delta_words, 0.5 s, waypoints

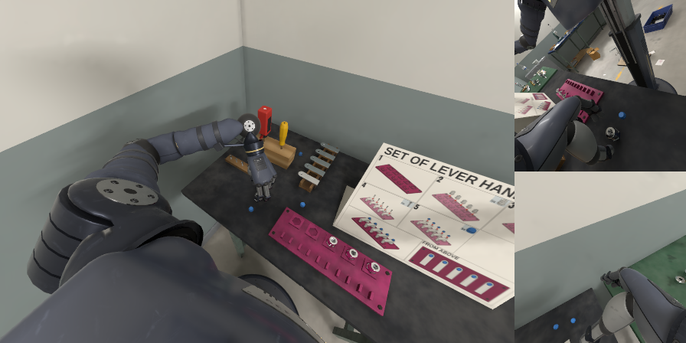R 827 331 38, -25 73 63, 97 17 18, 96, tips 15 -12 123, 21 106 124, 4 106 125, -13 107 122, -28 104 102. L 2 515 319, 0 100 -1, -41 1 91, 53, tips 15 -13 125, 24 -81 126, 6 -81 125, -10 -40 66, -21 -39 59. Base. Head 35 52. Camera 1458, 0 79 61, 100 0 0

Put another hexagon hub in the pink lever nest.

R right 0i500500500r500500500 L left 2 down 8 tipaway 0 close 12t500494500i500505500m500504500l500500500 B500500500
